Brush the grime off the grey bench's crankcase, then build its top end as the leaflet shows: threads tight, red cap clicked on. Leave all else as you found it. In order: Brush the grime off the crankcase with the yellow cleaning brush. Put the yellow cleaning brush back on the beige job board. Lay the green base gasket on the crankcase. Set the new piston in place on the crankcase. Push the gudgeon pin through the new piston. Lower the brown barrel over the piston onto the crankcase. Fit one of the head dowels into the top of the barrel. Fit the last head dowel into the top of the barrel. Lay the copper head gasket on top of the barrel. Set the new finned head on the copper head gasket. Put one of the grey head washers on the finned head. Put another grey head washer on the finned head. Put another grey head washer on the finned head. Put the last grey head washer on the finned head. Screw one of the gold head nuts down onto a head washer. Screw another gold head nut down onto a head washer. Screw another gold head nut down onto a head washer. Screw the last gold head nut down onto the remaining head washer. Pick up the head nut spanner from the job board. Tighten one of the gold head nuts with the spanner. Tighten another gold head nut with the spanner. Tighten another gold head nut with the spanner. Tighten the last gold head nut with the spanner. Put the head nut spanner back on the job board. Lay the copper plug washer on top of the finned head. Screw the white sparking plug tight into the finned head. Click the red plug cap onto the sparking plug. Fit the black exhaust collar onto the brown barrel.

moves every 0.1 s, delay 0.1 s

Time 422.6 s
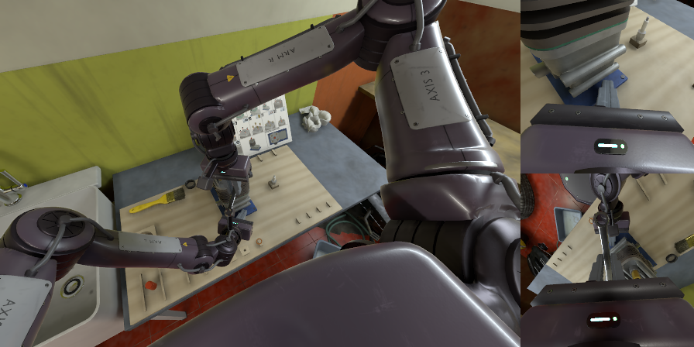C552 R481618326508600498402509520013e543522332 L484673338520553582597499477000e418576275 E472552

hold
hold
R491500505501501502500
R494500504500498502500
R499499501500495501500
R503497497500493501500
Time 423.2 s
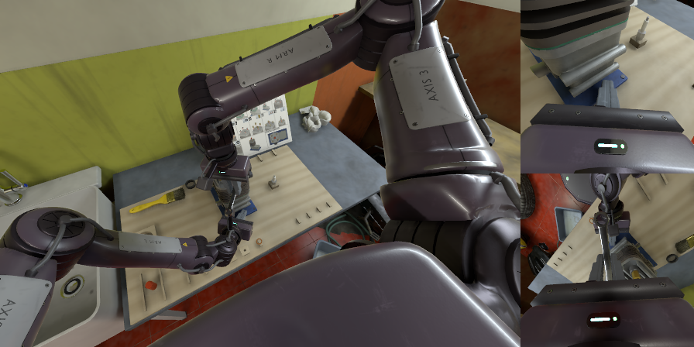C552 R482618326509600498402509518013e543521332 L484673338520553582597499477000e418576275 E472552

R504488491500494501500
R504481488500495500500e506484492
R504485496500490501500e505485492
R504493507499485501500e507493496
R504498515498483501500e506497498
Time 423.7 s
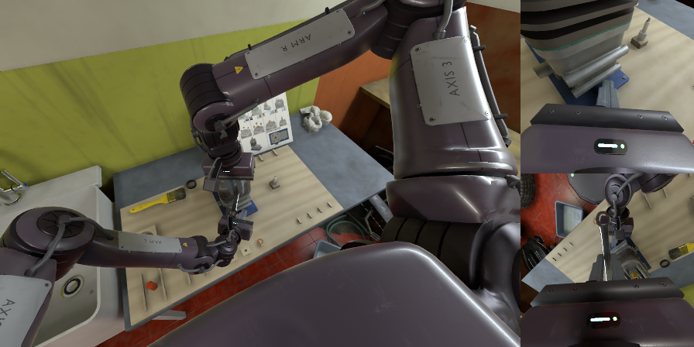C552 R484612322508600499400508506012e548516329 L484673338520553582597499477000e419576275 E472552

R505500518498483500500
R505501517499483501500
R505500516499482501500
R505499516499482501500
R505500516500482501500
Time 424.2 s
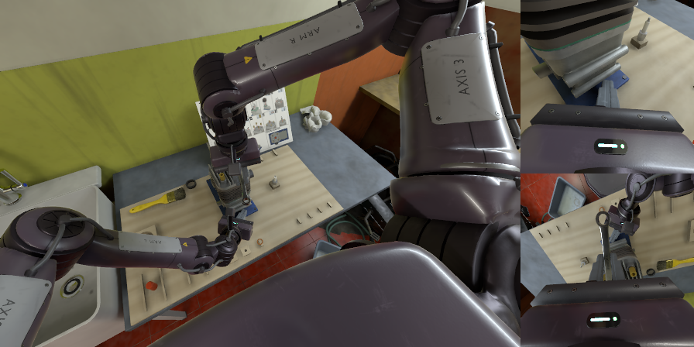C552 R487612332507600499405506469012e552515328 L484673338520553582597499477000e419575274 E472552

R504500516500482501500
R505500516499483501500
R505500516499483501500
R504500516499482501500e501496497
R504500516499482501500
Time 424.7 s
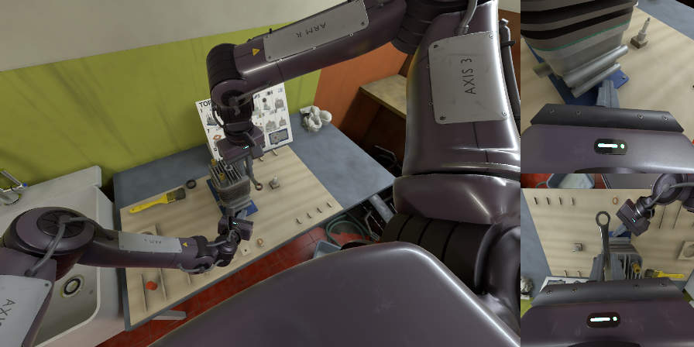C552 R490612339505600499419504442012e554515327 L484673338520553582597499477000e419575274 E472552

R505500517499482501500e502502501
R505500517500482501500e502503502
R504500516500482501500e501502501
R504500516500483501500e501504502
R505500516499483501500e502507503
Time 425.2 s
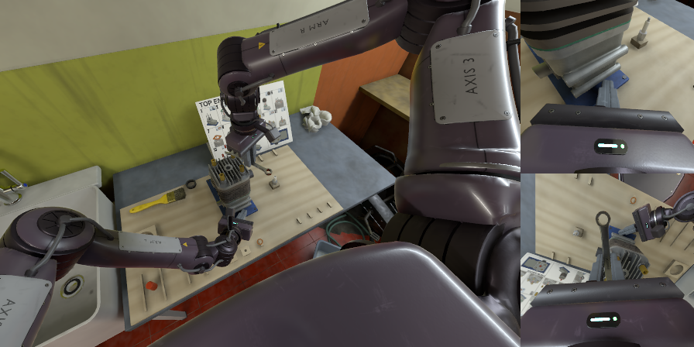C552 R492612348504600499444502417012e555514327 L484673338520553582597499477000e419576274 E472552

R505500516499482501500e501504502
R504500516500482500500e499501501
R504500516500482500500e500503502
R505500516500482501500e502507503
R505500516500482501500
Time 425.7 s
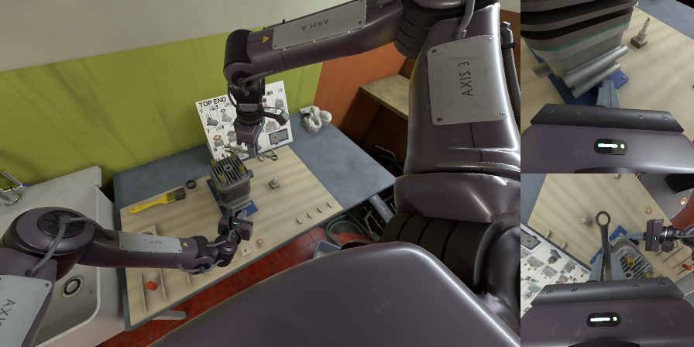C552 R495612358503600499479500402012e557517329 L484673338520553582597499477000e419576274 E472552

R505500516500482501500
R504500517500482501500e498503502
R503500516500482501500e499507504
R504500516500483500500e498506503
R505500516500483500500e496502501
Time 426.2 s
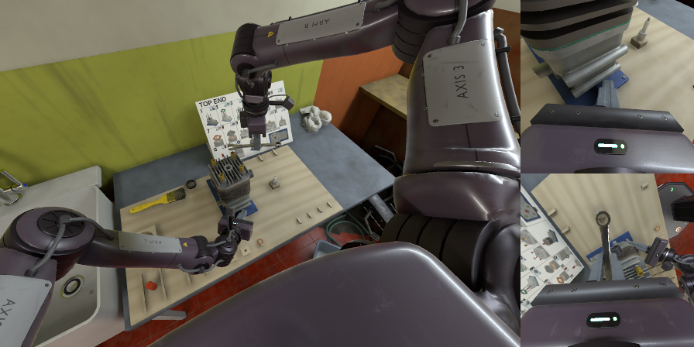C552 R497612366501600500510500401012e557519329 L484673338520553582597499477000e419576274 E472552

R504500515500482501500e497502501
R503500514500483501500e498506503
R503505511500487500500
R501511508500491500500
R499514504500495500500
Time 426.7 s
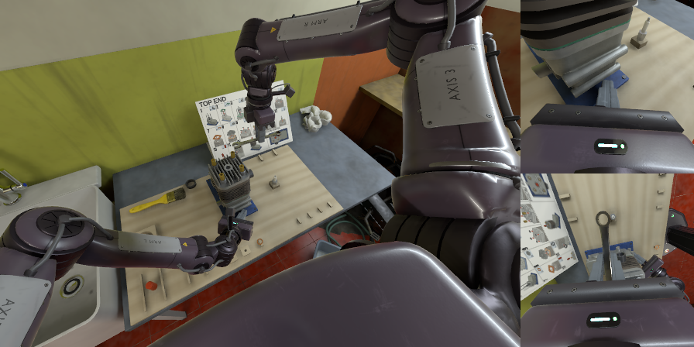C552 R499613374500600500541500409012e555521331 L484672338520553582597499477000e419575274 E472552

R498513500
R499508499e500509504
Re502506502
hold
hold
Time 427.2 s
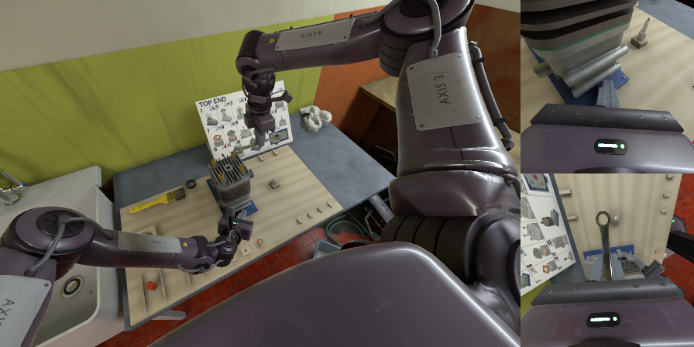C552 R499617374500600500544500410012e555524332 L484673338520553582597499477000e419575274 E472552

hold
hold
R499501501
R499502501
hold
R500500501
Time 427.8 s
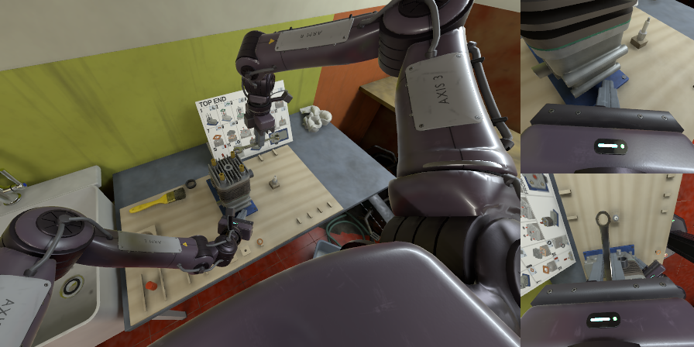C552 R499618374500600500544500410012e555524332 L484672338520553582597499477000e419575274 E472552

hold
hold
R497499499501498499500
R494499497502497497500
R494499496
R496500496
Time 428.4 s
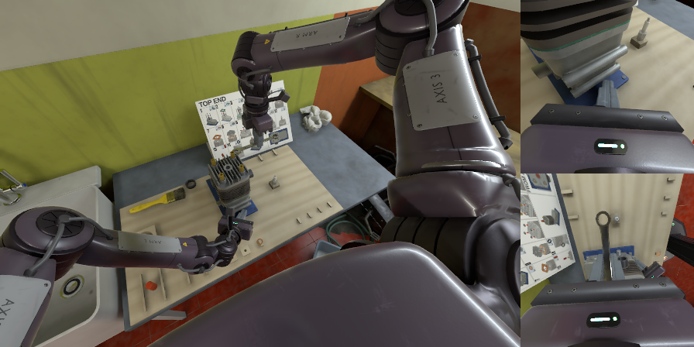C552 R498617374503600502546500411012e553524332 L484672338520553582597499477000e419575274 E472552

R497500497
R498500497
R498500496
R498499495499499500500
R496500495
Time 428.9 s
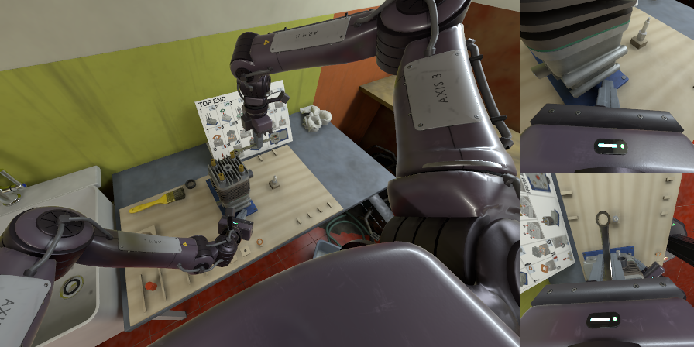C552 R498617372503600503545501411012e553523331 L484672338520553582597499477000e418575274 E472552

R493500496
R491500494
R489500492
hold
hold
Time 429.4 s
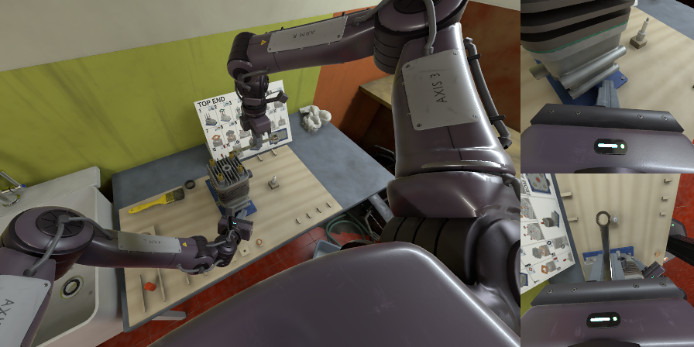C553 R497617372504600503545501411012e551523331 L484672337520553582597499477000e417575273 E472552

hold
L496519492
hold
R491501496
R494501498
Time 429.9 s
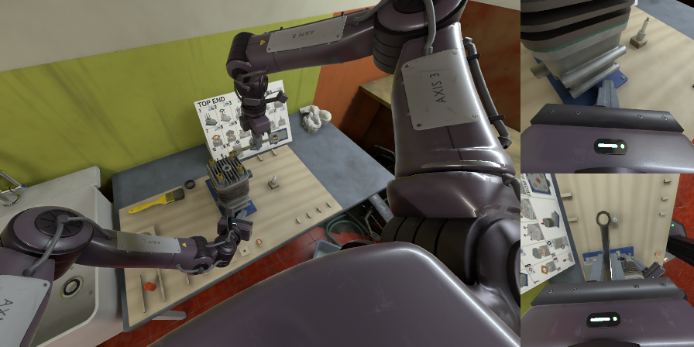C553 R497617372505600503545501411012e551523331 L483672337520553582597499477000e417575273 E472552

R498500501
R501500503
R501500503
R501500502
hold
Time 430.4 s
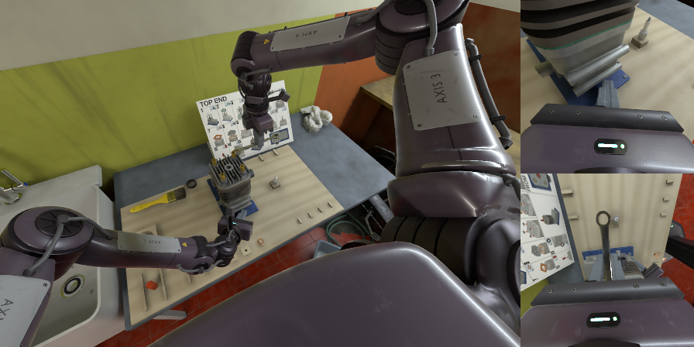C552 R499617374503600502547500412012e554523332 L484672338520553582597499477000e419575274 E472552

hold
hold
hold
hold
R497500500500499500500
R495500500 L498519494
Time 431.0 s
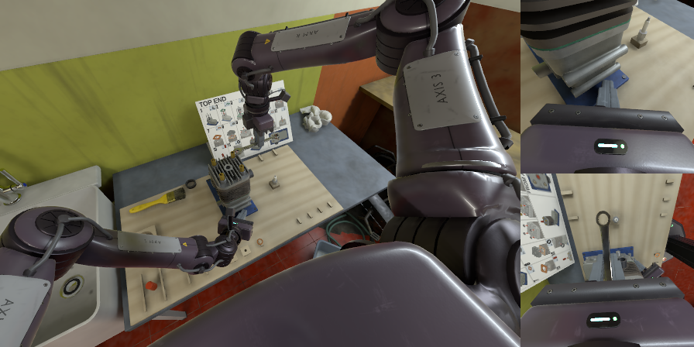C552 R499617374503600502547500412012e553523332 L484672338520553582597499477000e419575274 E472552

R495500499
R497500497
R497500496
R498500497500500500500
R498500496500499500500
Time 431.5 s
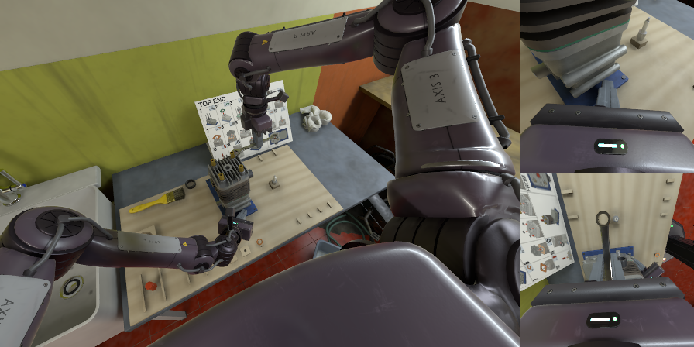C552 R497617373504600502547500412012e552523331 L484672338520553582597499477000e418575274 E472552

R498500495
R496500495
R493500495
R491500494
R490500492
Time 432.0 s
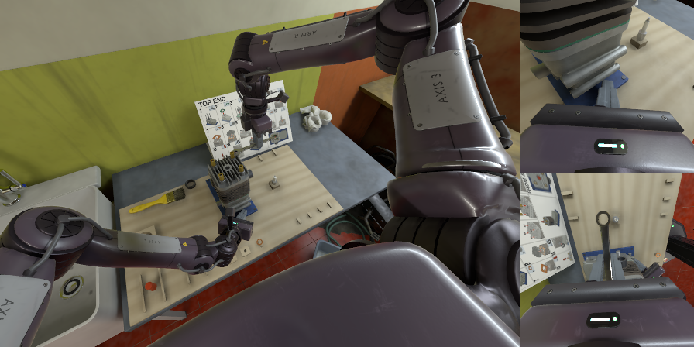C552 R497617372505600503546501411013e552523331 L484672337520553582597499477000e418575273 E472552

R490500492
hold
hold
hold
R493500496
R496500499
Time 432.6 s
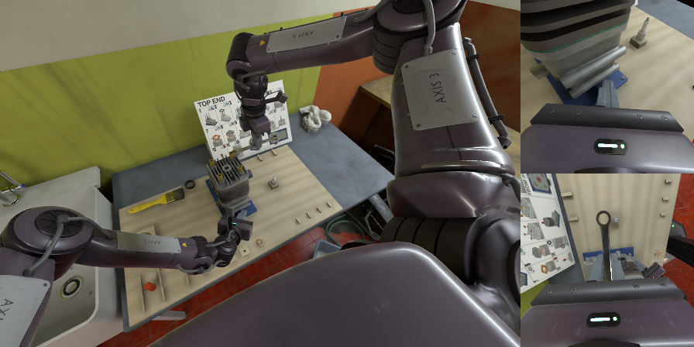C553 R497617372505600503546501411012e551523331 L484672337520553582597499477000e417575273 E472552

R499500502
R501500503
R502500503
hold
hold
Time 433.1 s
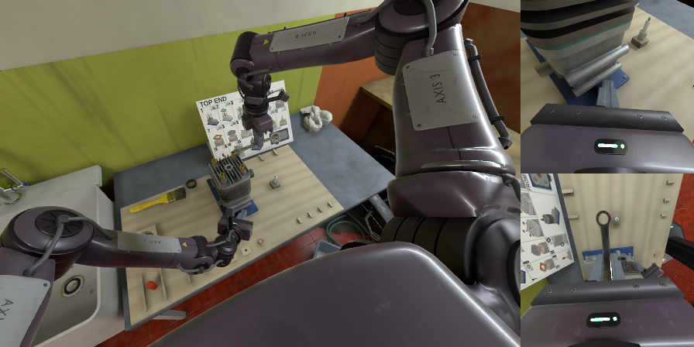C552 R499617374504600502548500412012e554524332 L484672338520553582597499477000e419575274 E472552

hold
hold
hold
hold
R498499498
R497499497500499500500
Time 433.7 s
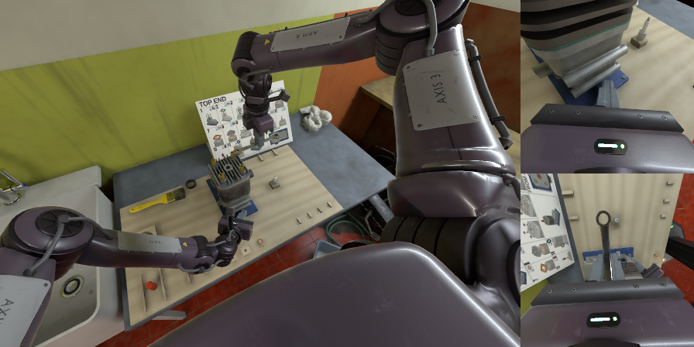C552 R499617374504600502548500412012e553523332 L484672338520553582597499477000e419575274 E472552

R496500497
R496500498
R496500498
R495500499
R494500499
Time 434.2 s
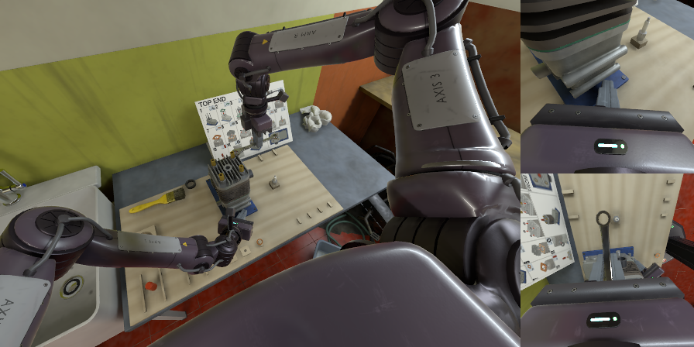C552 R497617373504600503548500412012e552523331 L484672338520553582597499477000e418575274 E472552

R494500499
R494500497
R493500495
R492500493
R489500492
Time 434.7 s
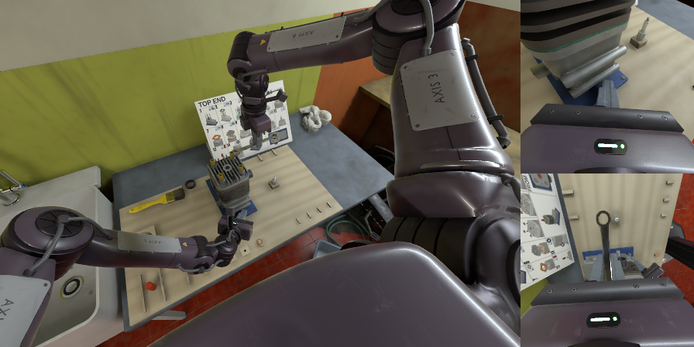C552 R497617373504600503548500412012e551523331 L484672337520553582597499477000e418575274 E472552

R489500492
hold
hold
hold
R493500496
R496500499
